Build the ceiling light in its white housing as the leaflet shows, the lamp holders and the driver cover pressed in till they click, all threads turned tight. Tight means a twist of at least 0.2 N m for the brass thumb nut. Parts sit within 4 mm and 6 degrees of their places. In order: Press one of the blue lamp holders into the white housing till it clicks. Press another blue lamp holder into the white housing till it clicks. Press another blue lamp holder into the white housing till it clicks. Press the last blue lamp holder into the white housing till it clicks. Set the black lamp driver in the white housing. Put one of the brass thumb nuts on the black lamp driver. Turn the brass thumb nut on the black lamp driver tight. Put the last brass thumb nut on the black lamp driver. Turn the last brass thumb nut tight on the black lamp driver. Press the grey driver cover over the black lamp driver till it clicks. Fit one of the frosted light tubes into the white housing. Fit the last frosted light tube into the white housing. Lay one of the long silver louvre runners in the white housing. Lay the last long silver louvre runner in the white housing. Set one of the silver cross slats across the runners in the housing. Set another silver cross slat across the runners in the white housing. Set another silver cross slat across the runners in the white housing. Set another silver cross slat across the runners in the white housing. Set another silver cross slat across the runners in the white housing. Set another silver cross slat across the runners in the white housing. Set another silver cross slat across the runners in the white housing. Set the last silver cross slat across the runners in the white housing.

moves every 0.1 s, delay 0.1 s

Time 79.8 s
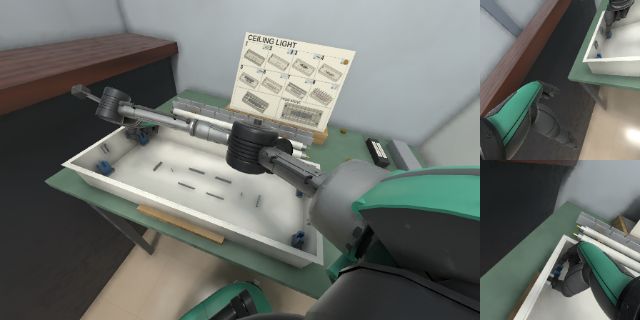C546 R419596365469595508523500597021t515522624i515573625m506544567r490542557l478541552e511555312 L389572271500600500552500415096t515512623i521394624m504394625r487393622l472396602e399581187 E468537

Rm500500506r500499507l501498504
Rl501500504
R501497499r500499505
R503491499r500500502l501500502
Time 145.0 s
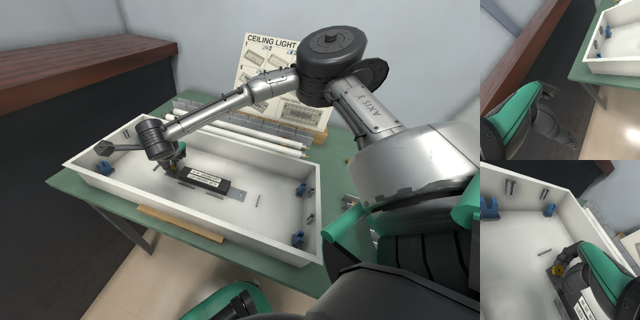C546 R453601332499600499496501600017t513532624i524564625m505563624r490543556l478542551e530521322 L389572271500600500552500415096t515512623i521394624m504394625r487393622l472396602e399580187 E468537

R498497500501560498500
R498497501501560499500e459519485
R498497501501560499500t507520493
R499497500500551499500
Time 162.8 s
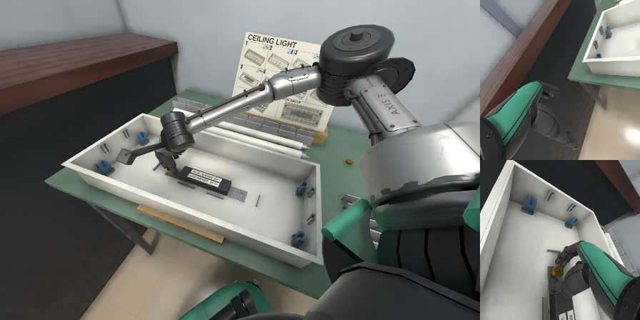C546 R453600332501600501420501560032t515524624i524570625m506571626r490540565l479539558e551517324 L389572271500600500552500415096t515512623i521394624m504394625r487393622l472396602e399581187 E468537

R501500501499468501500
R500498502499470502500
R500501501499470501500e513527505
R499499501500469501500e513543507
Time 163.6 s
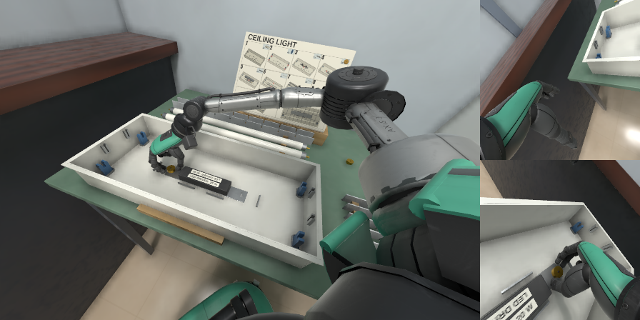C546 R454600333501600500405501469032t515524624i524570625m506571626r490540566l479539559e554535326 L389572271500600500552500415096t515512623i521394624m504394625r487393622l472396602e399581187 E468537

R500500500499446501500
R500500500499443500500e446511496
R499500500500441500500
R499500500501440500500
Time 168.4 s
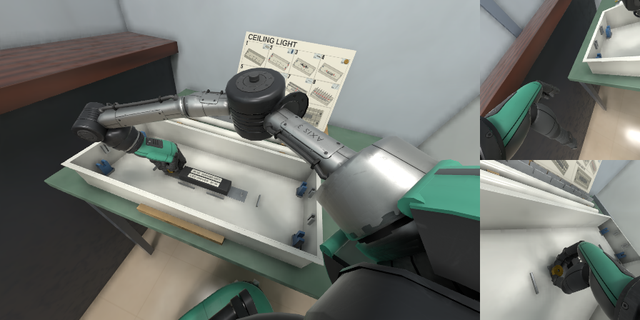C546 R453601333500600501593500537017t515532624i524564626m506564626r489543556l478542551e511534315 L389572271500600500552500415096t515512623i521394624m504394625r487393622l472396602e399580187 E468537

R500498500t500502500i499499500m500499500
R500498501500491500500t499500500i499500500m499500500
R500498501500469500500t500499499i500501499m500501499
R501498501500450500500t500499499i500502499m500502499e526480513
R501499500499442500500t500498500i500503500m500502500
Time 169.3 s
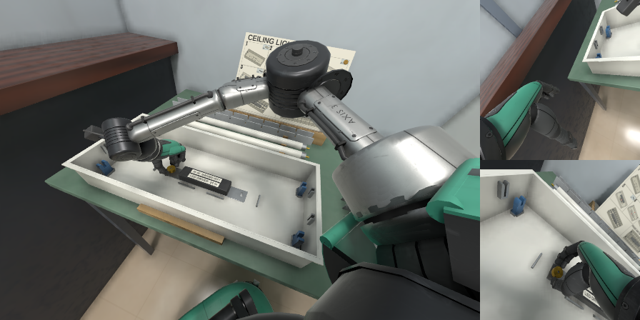C546 R453601333500600500505500600031t515524624i524570625m506570625r490542559l478539554e533523323 L389572271500600500552500415096t515512623i521394624m504394625r487393622l472396602e399581187 E468537

R501500499499441500500r500500504l500500502e552494506
R501500499499441501500t500501500r500500502l500500502
R501499500499445501500r500500502l501500502e539497500
R501500501499454501500e524492498
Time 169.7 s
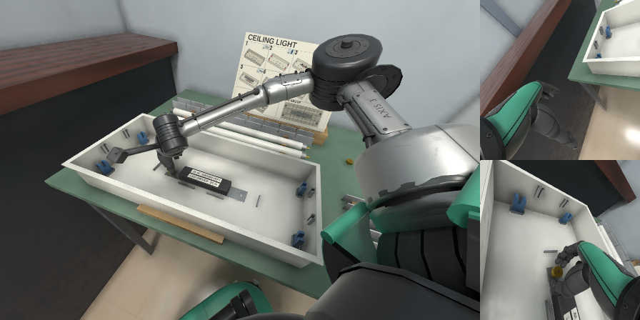C546 R453601333501600501428501570032t515523624i524570625m506570625r490541564l478539557e551521325 L389572271500600500552500415096t515512623i521394624m504394625r487393622l472396602e399581187 E468537

R501499502499463501500r500500502l501500502
R500500501499467501500r500499501e506497499
R500499501499468501500
R499499502499468501500e507528504
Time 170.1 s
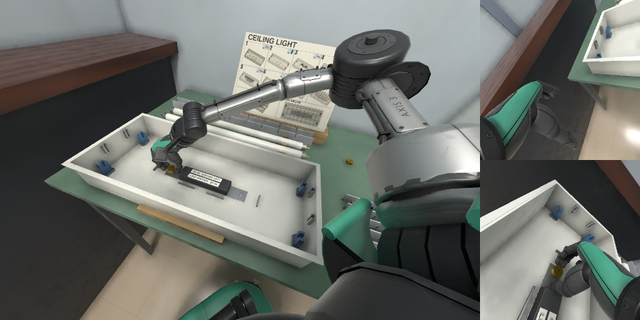C546 R454600333501600501402501522031t515524624i524570625m506570625r490540566l479539559e555520324 L389572271500600500552500415096t515512623i521394624m504394625r487393622l472396602e399581187 E468537

R500500501499468501500e507542505
R502501501499467501500
R501500501500461500500
R499499501500454500500
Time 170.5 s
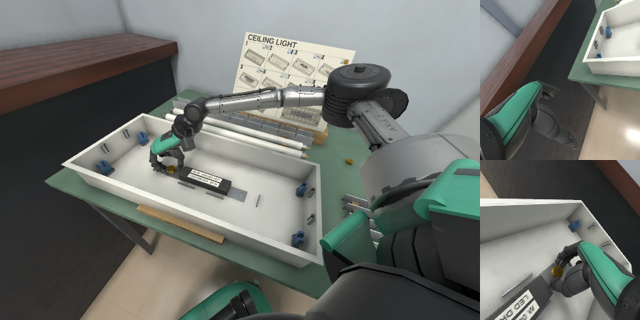C546 R454600333500600501403500475031t515524624i524570625m506570625r490540566l479539559e555534326 L389572271500600500552500415096t515512623i521394624m504394625r487393622l472396602e399581187 E468537

R499500500499448500500e462519500
R500501500499444500500
R500500500500441500500e439508493
R500500500500440500500
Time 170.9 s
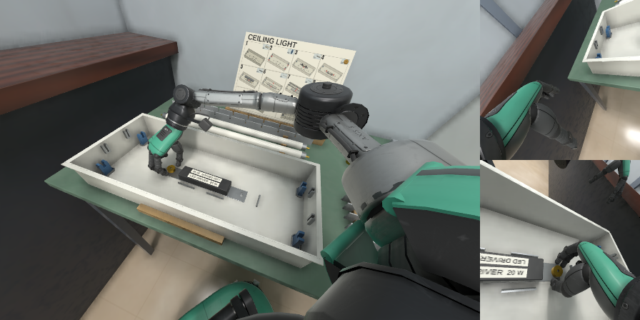C546 R454600333500600500447500415031t515524624i524570625m506570625r490540566l479539559e536541324 L389572271500600500552500415096t515512623i521394624m504394625r487393622l472396602e399581187 E468537

R499499500500440499500
R499500500501441499500e434498473
R500499500501455499500
R500498501501478498500
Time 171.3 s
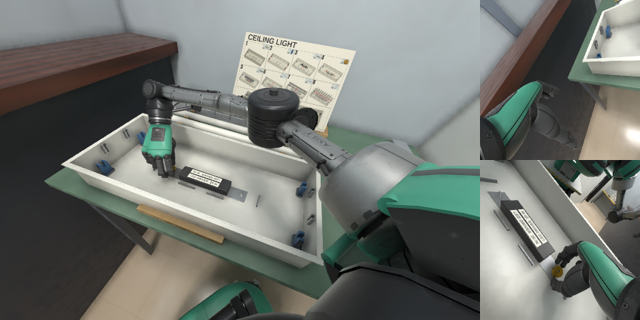C546 R454601333499600499527500404031t515524624i524570625m506570625r490540566l479539559e513541315 L389572271500600500552500415096t515512623i521394624m504394625r487393622l472396602e399580187 E468537

hold
hold
hold
R500499500501500500500
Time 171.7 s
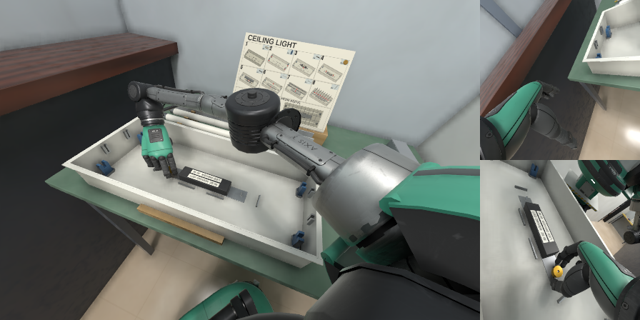C546 R454601333500600499537499407031t515524624i524570625m506570625r490540566l479539559e510541314 L389572271500600500552500415096t515512623i521394624m504394625r487393622l472396602e399581187 E468537

hold
hold
Rm500499500
R500500500t500505500i500495500m500495500
R500501500t500509500i500491500
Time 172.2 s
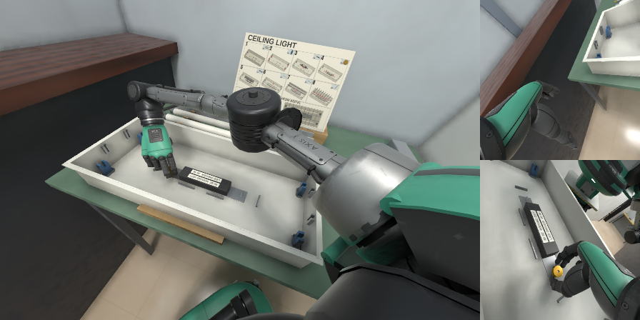C546 R454601333500600500537500407031t515524624i524570625m506569625r490540566l479539559e510541314 L389572271500600500552500415096t515512623i521394624m504394625r487393622l472396602e399581187 E468537

Rt500504500i500496500m500495500
R500501500500504500500t500503500i500498500m500495500
R501501501501524500500t500502499i499498499m500498499
R501501501501545500500t501510497i499494498m500496497r500501498l500500498e548500524
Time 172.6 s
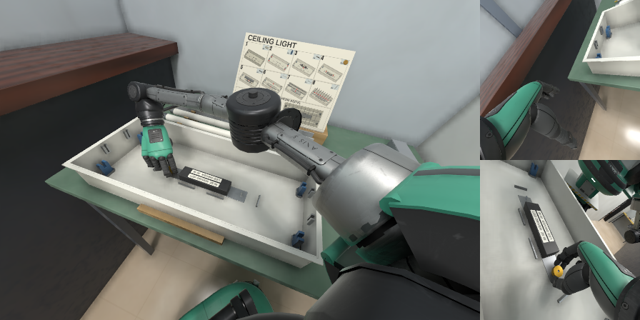C546 R453601334500600500532500405020t515529624i524565625m506564626r490540566l479539559e514542316 L389572271500600500552500415096t515512623i521394624m504394625r487393622l472396602e399581187 E468537

R502500501500557501500t502517494i498490497m500493496r500500497
R502500500500560501500t503519494i498489497m500491496l501500497e568497521
R502499500500560501500r500500497l501501497
R501499499500560501500t503517495r500500497e562490508
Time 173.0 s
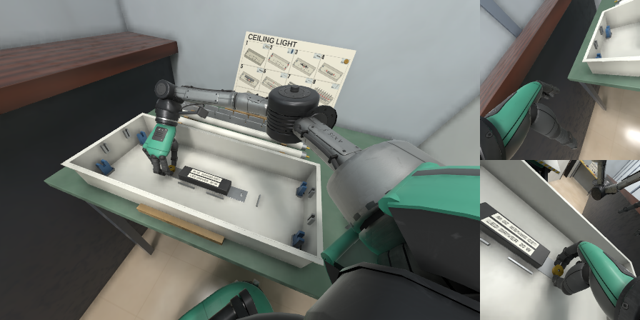C546 R454601333501600501455502411017t514532623i524564625m506564624r490540563l479539557e539540325 L389572271500600500552500415096t515512623i521394624m504394625r487393622l472396602e399580187 E468537

R501499499500557501500i499488497r500500497l501501498
R501499499500553501500r500500497l500500498e539477500
R501499499500546502500
R500499499500538502500t504517494r500501497l500500498e515470497
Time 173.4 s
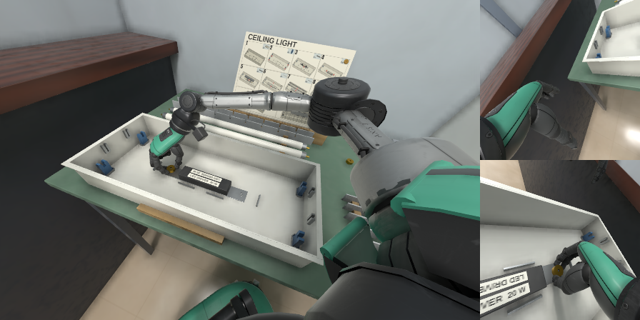C546 R454601333501600501405501469017t514532624i525564625m506564624r490540559l479540554e556532326 L389572271500600500552500415096t515512623i521394624m504394625r487393622l472396602e399580187 E468537

R500499499500533501500
R500499499501531500500
R500499499501531500500r500501499l500501499e492473496
R500499499500532500500
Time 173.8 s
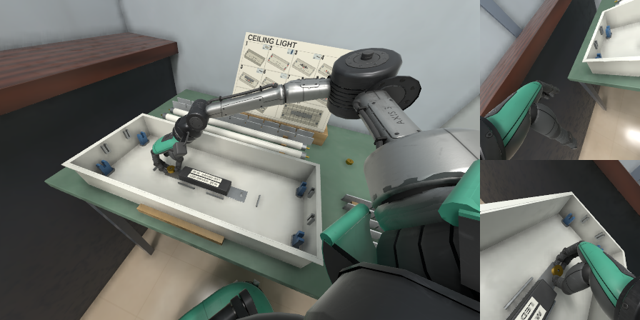C546 R454601333500600501401500516017t514532623i525564625m506563624r490541557l479540552e556521324 L389572271500600500552500415096t515512623i521394624m504394625r487393622l472396602e399580187 E468537

R500499499500532500500
R499500499500535500500t505518494r500501499l500501499
R499500499500545500500e476501501
R498499499501555500500
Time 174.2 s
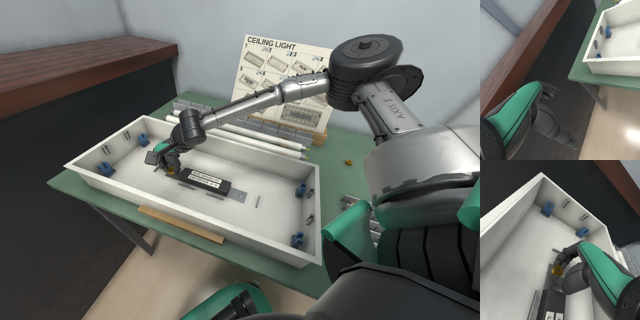C546 R453602333500600500421500561017t515531624i525564625m506563624r490542556l478542551e550520325 L389573271500600500552500415096t515512623i521394624m504394625r487393622l472396602e399581187 E468537

R498499499501559499500e453504498
R498499499501560499500
R498499499501560499500m500494498r499501500e447508491
R498499500500560499500
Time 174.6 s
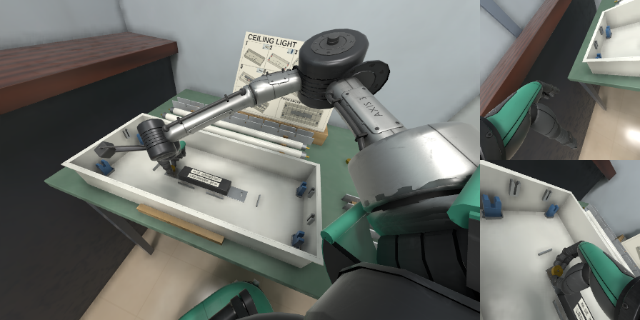C546 R454601333499600501492499600017t515531624i525563625m506563624r490542556l478542551e531522323 L389572271500600500552500415096t515512623i521394624m504394625r487393622l472396602e399581187 E468537

R498499500500560499500e453516486
R498499500500560499500
R498498500500560500500
R499499501500555500500e470520485
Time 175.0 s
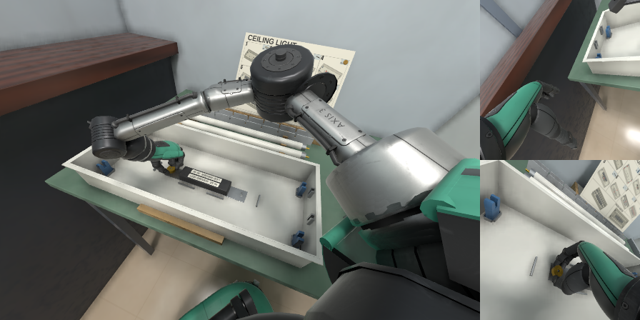C546 R453601333500600501570500571017t514531624i525563625m506563625r489543556l478542551e514530317 L389572271500600500552500415096t515512623i521394624m504394625r487393622l472396602e399581187 E468537

R499499500500534499500
R500498500499513499500
hold
hold
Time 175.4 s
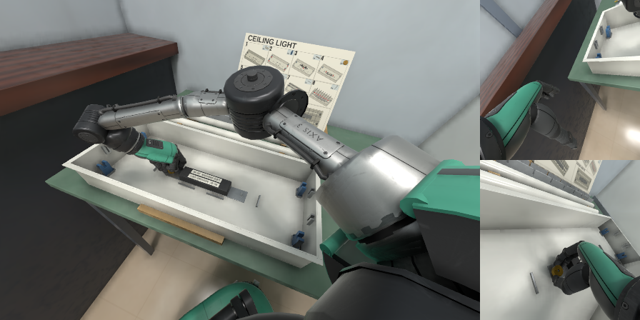C546 R453601333500600501593499537017t514531624i525563626m506564625r489543556l478542551e510533314 L389572271500600500552500415096t515512623i521394624m504394625r487393622l472396602e399581187 E468537

Rt505513496i498492497m499494498
Rt501504499i499498499m500498499
Rt500499500i500501500m500501500
Rt500499500i500501500m501502500
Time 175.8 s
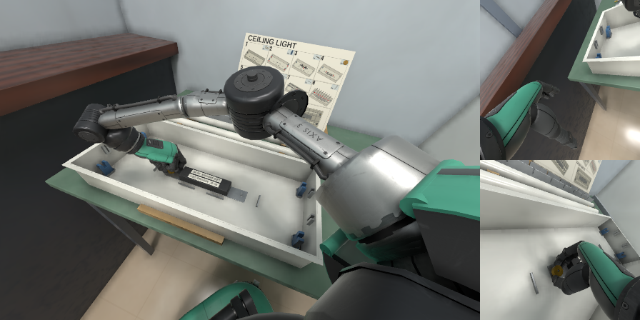C546 R453601333500600501593499537019t514530624i524564625m506564625r489543556l478542551e510533314 L389572271500600500552500415096t515512623i521394624m504394625r487393622l472396602e399581187 E468537

Rt500498500i500502500m500502500
Rt500498500i500502500m500502500
Rt501495500i500505500m500504500r500499502l500499501
Rr500498503l500498504
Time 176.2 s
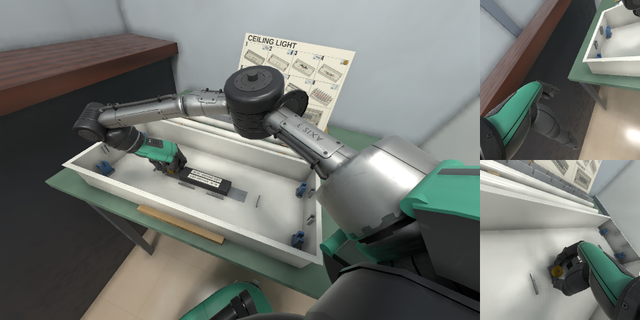C546 R453601333500600501593500537026t514527624i524567626m506568625r490543556l478542551e510533314 L389572271500600500552500415096t515512623i521394624m504394625r487393622l472396602e399581187 E468537

Rr501497504l501497504
Rr500499506l501499505
R500500499500495500500r500500504
R500500500500477500500i499500500m500502500r500500502l501500503
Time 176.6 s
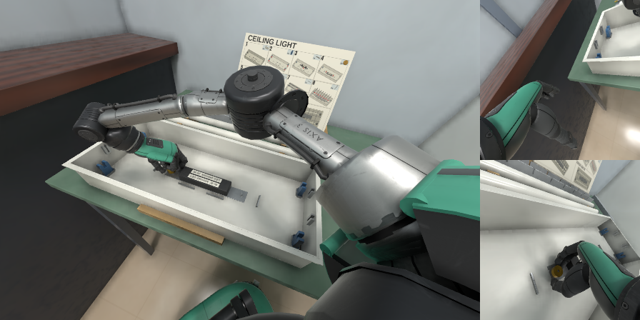C546 R453601333500600500592500540031t514524624i524570626m507569625r490541563l478539557e510533314 L389572271500600500552500415096t515512623i521394624m504394625r487393622l472396602e399581187 E468537

R501499500500458500500m500501500r500500502
R501498500500448500500r500500502l500500502e530478514
R501499499499446500500r500500502l500500502
R501500499499446500500r500500502e536481512
